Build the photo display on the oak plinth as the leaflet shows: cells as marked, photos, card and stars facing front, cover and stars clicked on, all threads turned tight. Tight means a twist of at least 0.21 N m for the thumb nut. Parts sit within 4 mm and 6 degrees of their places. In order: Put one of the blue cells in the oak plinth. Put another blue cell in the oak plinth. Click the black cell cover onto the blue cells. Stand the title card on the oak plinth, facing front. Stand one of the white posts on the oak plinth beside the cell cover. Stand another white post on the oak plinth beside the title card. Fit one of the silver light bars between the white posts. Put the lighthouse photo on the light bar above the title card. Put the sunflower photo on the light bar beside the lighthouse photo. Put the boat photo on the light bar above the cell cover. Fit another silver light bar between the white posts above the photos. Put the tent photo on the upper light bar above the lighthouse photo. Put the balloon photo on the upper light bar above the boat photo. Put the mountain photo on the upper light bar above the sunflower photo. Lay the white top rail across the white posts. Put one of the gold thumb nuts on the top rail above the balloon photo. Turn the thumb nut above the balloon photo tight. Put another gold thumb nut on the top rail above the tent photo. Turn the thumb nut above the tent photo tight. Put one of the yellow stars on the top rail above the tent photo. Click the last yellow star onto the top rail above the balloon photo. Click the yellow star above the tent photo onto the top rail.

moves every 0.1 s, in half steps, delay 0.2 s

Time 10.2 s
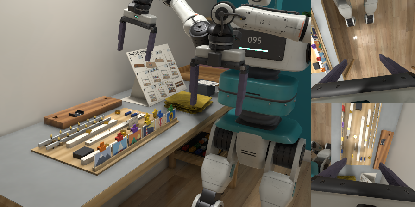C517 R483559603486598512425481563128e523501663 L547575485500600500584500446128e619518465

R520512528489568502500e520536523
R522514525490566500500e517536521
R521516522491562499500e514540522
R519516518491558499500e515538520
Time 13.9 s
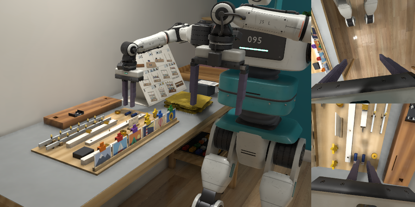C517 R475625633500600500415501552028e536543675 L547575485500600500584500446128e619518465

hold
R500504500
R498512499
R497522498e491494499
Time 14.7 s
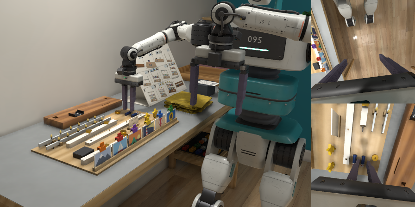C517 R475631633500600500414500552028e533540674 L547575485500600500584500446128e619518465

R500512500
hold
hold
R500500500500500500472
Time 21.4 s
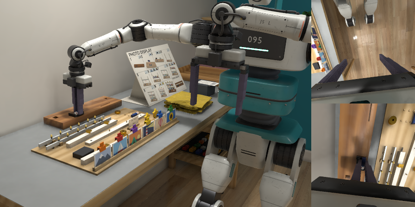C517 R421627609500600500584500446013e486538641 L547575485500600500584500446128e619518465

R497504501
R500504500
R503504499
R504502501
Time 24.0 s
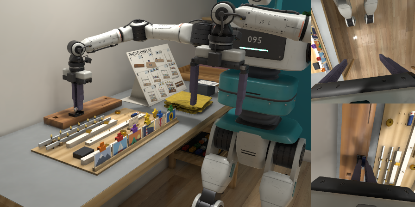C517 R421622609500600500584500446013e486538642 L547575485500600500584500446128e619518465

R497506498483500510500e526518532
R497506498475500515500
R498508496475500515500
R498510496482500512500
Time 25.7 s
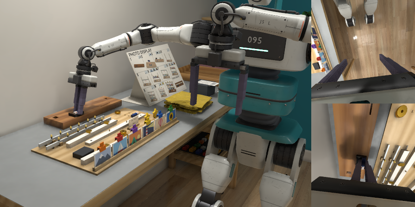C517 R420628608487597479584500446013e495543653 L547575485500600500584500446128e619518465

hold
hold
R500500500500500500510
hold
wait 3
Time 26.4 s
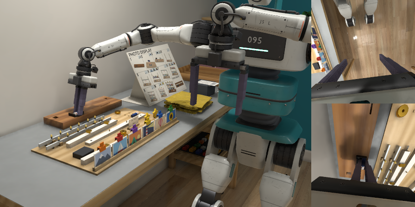C517 R420628608487597479584500446013e495543653 L547575485500600500584500446128e619518465

hold
hold
hold
R502490501
R505478503
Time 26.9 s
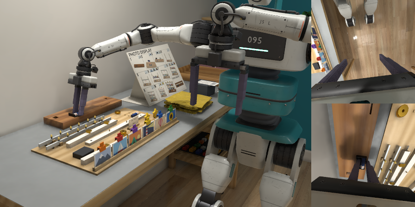C517 R420628608487597479584500446023e495543653 L547575485500600500584500446128e619518465

R518462510503500499500
R532452514504500498500
R554462520505500496500
R574480526508498496500e552512540
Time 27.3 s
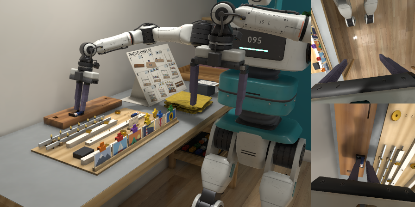C517 R423622609487597480584500446023e497543655 L547575485500600500584500446128e619518465

R586496529509498494500
R592506528507500493500
R594510530510498492500
R594510530510498492500e561500531
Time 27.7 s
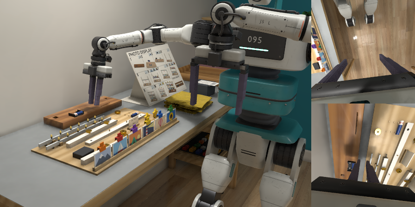C517 R440618615490598486584501446023e508544663 L547575485500600500584500445128e619518465

R591510530507498493500
R591510530507498493500
R594510530510498492500e562492523
R590508527510498492500
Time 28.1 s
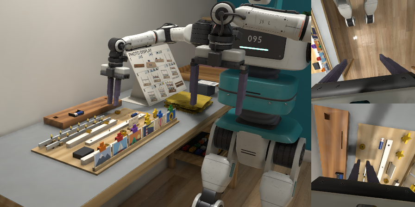C517 R463620622495600493585501447023e526543672 L547575485500600500584500445128e619518465

R580512525507500493500
R563518521506500494500
R540518512503500495500
R517514507
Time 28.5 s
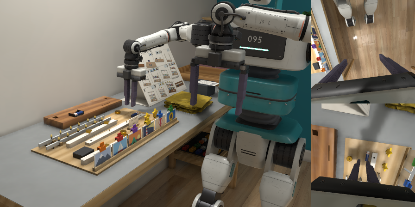C517 R480623628499600499585501448023e538541675 L547575485500600500584500446128e619518465

hold
R500502500
hold
hold
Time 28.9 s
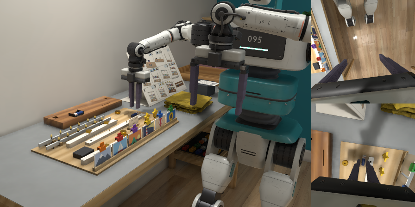C517 R483625629500600500585500448023e539540675 L547575485500600500584500446128e619518465

R500506500
R500514500500498500500
R500524500e492510497
R498532499e494514498
R500532500e492510497
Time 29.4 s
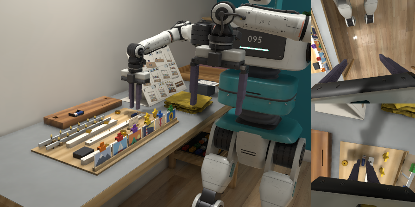C517 R483627629500600500586500448023e538541675 L547575485500600500584500446128e619518465

R500528500e494506498
R500520500e497510498
R501510498
R500504500
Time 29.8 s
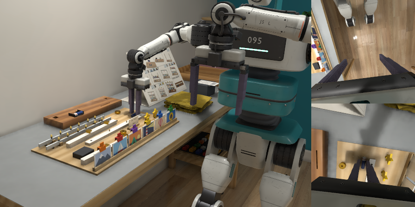C517 R483634628500600500586500448023e537543675 L547575485500600500584500446128e619518465

hold
R500500500500498500477
hold
hold
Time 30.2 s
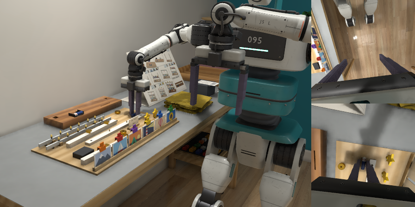C517 R483635628500600500586500449023e537544675 L547575485500600500584500446128e619518465

hold
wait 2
R500494500
R497486501
R492476502
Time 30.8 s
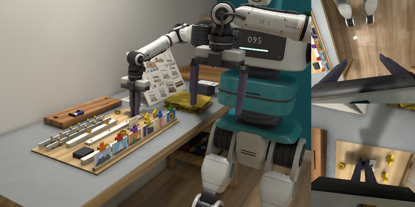C517 R483634628500600500586500449013e537543675 L547575485500600500584500446128e619518465

R481468504499502497500
R458468508497502493500
R436470512494502491500e455506489
R422472515492504490500e444510484
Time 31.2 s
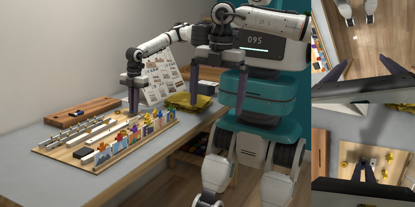C517 R480630629500600499586499449013e536542675 L547575485500600500584500446128e619518465

R417472516495504489500e431500477
R416472518495502489500e425498471
R416472518494502491500e426498467
R418474517494504491500e433496464
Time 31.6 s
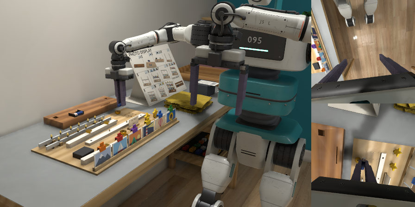C517 R464623632509599494584489447013e523543671 L547575485500600500584500445128e619518465

R427476516496504492500e435496461
R443482512497502493500
R464490510
R484496506500502500500
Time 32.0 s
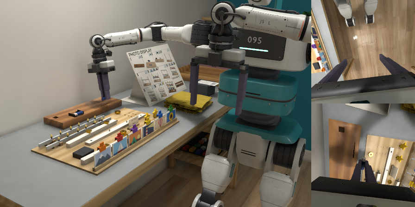C517 R445617636517598488581479446013e505542661 L547575485500600500584500446128e619518465

hold
R500500500
hold
B502500500
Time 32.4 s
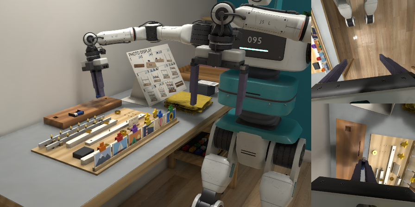C517 R442616637518598488581478445013e503541660 L547575485500600500584500446128e619518465

B510500501
B524500501
B538500502
B548500503
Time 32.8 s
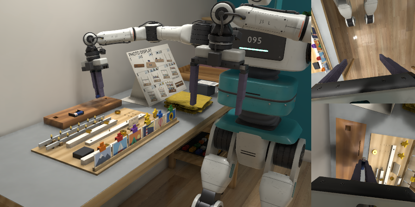C517 R440616635518598487581478445013e500541656 L546574483500600500584500446128e616518461

B552500503
B548500503
B538500502
B524500501
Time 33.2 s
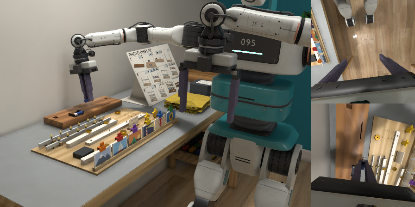C517 R428616615518598488581478446013e488541636 L535575464500600500584500446128e605518443

hold
hold
hold
hold
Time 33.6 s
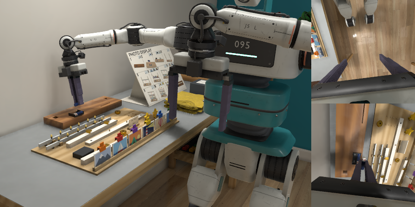C517 R423616606518598488582478446013e484541631 L530575456500600500585500447128e602518437

hold
hold
hold
R489502505
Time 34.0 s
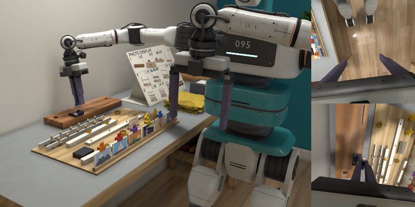C517 R424616607518598488582478446013e484541631 L531575457500600500585500447128e602518438

R479506510
R472516513
R469522513500498500500
R479518510502498501500
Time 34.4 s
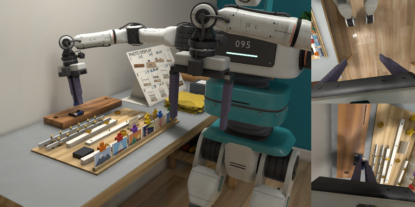C517 R421616609518598488581478446013e482541630 L531575457500600500585500447128e602518438

R489512505
R498508503
hold
hold
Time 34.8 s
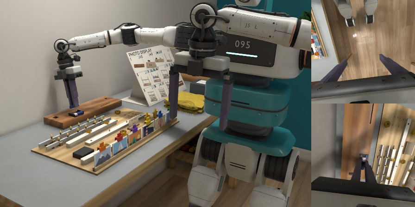C517 R417620611519598488582478447013e478541626 L530575457500600500585500447128e602518438

hold
hold
hold
R502498501
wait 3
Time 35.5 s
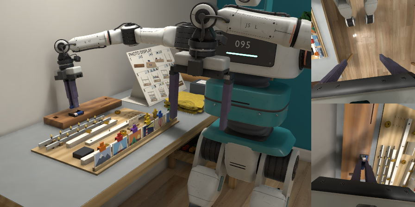C517 R417620611518598489582478447013e478541626 L531575457500600500585500447128e602518438

R500506500
R500510500
R500516500497500501500
R498522499
R497524501
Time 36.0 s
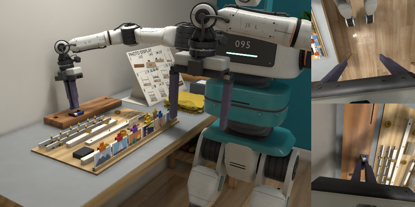C517 R417622611518598489582478447013e478541626 L530575457500600500585500447128e602518438

R500520500
R500512500
R500508500
hold
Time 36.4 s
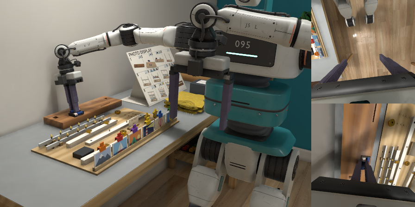C517 R417626611518598487582478447013e477541625 L530575457500600500585500447128e602518438

hold
R500508500500500500510
R500508500500500500507
hold
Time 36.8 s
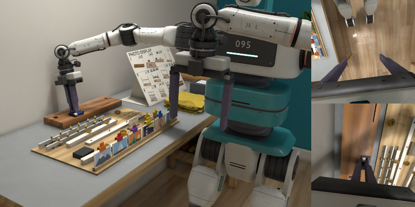C517 R417626611519597487582478447013e476541624 L531575457500600500585500447128e602518438

R500508500501500503500
hold
hold
hold
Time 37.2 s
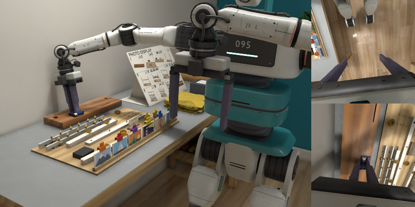C517 R417626611518597487582478447020e477541624 L531575457500600500585500447128e602518438

hold
R499504502
R499496502502500501480
R501488503504500505500
R501480506507500512500e529506529
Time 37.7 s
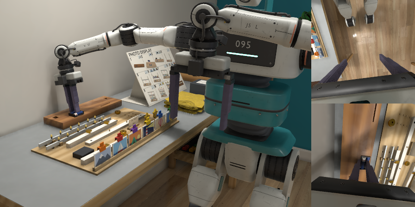C517 R417626611518598488582478447020e477541624 L531575457500600500585500447128e602518438

R503480509512500518500
R506484509514500522500
R507490504512500518500
R503494502508500513500
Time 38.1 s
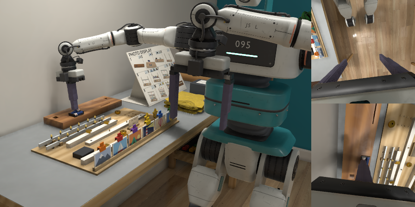C517 R417622612508600495584490446000e485541632 L531575457500600500585500447128e602518438

R502498501
hold
hold
R498504499
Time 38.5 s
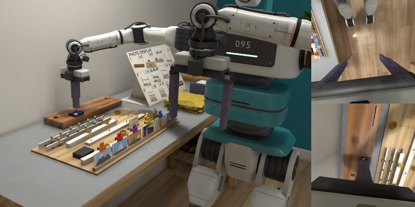C517 R418621613500600500584500446000e489540635 L530575457500600500585500447128e602518438

R498508499
R499512497
R501516498
R500516500
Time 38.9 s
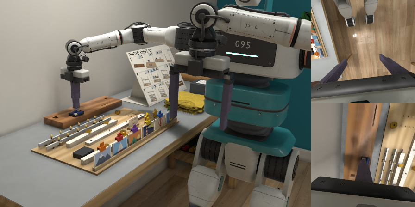C517 R418622613500600500584500446000e488540634 L530575457500600500585500447128e602518438

R500516500
R500518500
R499512502
hold
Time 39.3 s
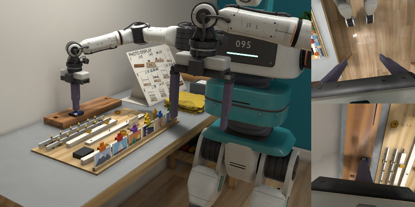C517 R418625613500600500584500446000e488541634 L531575457500600500585500447128e602518438

R500506500
hold
hold
R501496498
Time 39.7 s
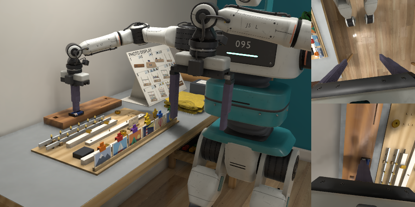C517 R418625613500600500584500446000e488541634 L531575457500600500585500447128e602518438

R503486492500496500540
R509474472500486500540e505502503
R515470450500474500540e500504500
R521478430500462500540
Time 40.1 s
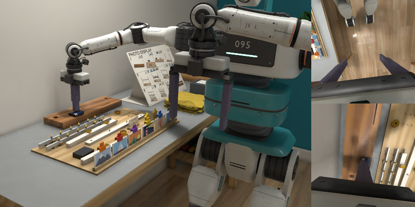C517 R418623611500600500586500448000e488541634 L530575457500600500585500447128e602518438

R525486413500452500540
R527490407500450500540
R527492407500450500525
R527496407498450499500e471502475
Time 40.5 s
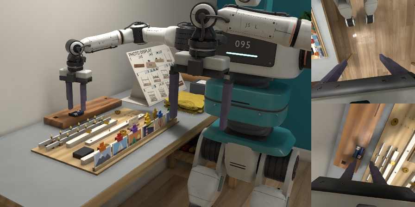C517 R423619594500600500597501477069e486539633 L530575457500600500585500447128e602518438

R528498405498450499500
R528502405500452500500
R528506408501452498500
R527506407498450499500
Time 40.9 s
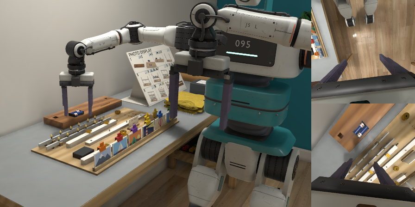C517 R429618574499600500599501515084e479539627 L530575457500600500585500447128e602518438

R527508407498450499500
R527508407498450499500
R527506407498450499500
R528506408500450500500
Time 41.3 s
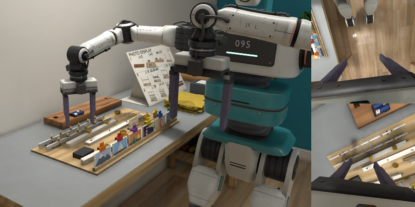C517 R434619555500600500588500547084e472537619 L531575457500600500585500447128e602518438

R527508410500452500500
R523512419497458501500
R518516435497466501500
R511516462500480500500
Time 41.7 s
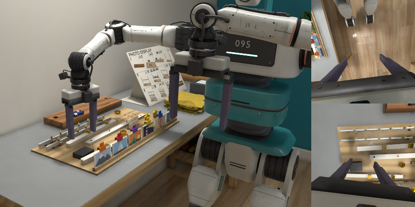C517 R441621533500600501561499579084e461536601 L530575457500600500585500447128e602518438

R505514482500492500500
hold
hold
hold
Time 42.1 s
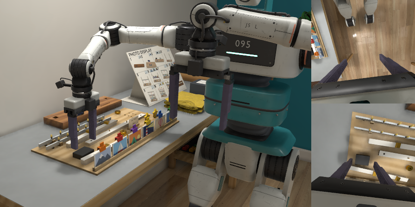C517 R443625525500600501549499587084e459537595 L530575457500600500585500447128e602518438

hold
R498506499
R499512497
R499524497
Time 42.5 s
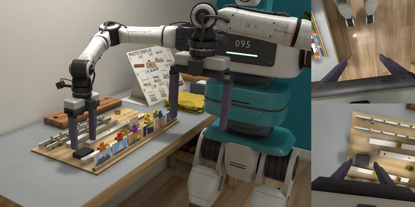C517 R443625525500600500550500587084e459537596 L530575457500600500585500447128e602518438

R497534498
R498536499
R500530500
R500520500
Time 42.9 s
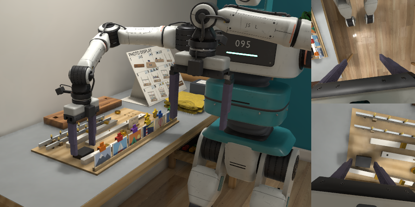C517 R443632524500600500550500587084e458538593 L530575457500600500585500447128e602518438

R500512500
hold
hold
R500500500500498500460
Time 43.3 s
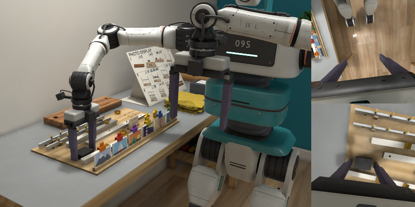C517 R443635525500600500550500587084e458539592 L530575457500600500585500447128e602518438

R500500500500498500460
R500500500500500500460
hold
R500500500500500500460
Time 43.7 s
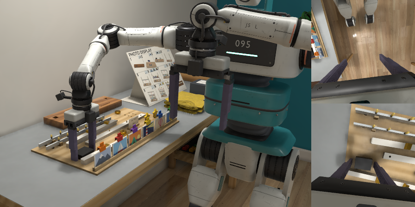C517 R443635525500600500549500587081e458539592 L530575457500600500585500447128e602518438

R500500500500500500460
R500500500500500500490
R500500500500500500490
R500500500500500500490
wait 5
R500492500
R499484504
R494472520
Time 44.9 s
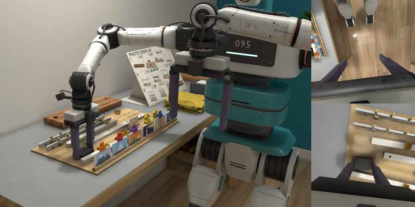C517 R443635525500600500549500587061e458539593 L530575457500600500585500447128e602518438

R488460540
R483458561500502500500
R478462579
R474468589501502498500
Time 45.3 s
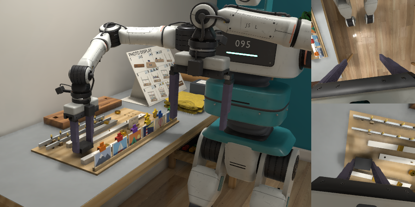C517 R441627531500600500549500587061e462537602 L530575457500600500585500447128e602518438

R474474591e542504567
R475482594500502500500e544508564
R473488593500502500500e546510557
R472494595
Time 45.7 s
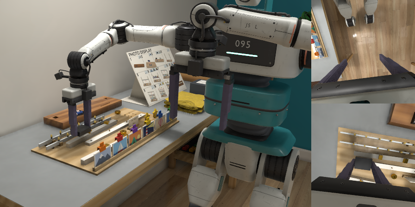C517 R436621548500600500551500586061e468537614 L530575457500600500585500447128e602518438

R472498595503502499500
R474498596
R472498595502502501500
R472498595e536506532
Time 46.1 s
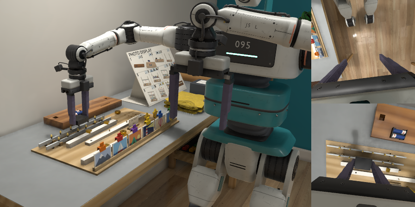C517 R429619571501600500552500586061e480538627 L530575457500600500585500447128e602518438

R472498595500502500500e531508526
R472496595500504500500e524504518
R473498593e523504516
R477506581
